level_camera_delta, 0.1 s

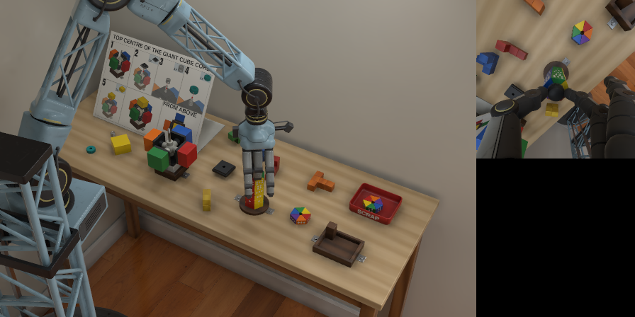R 52 1325 1489, 1 100 1, 9 1 -100, 29, tips 0 -27 175, 30 97 176, 0 26 178, -30 100 175. Camera 1475, 0 66 76, 100 0 0

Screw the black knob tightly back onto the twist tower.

R499500499500553501485t500514495i500500500m500476491r500500500
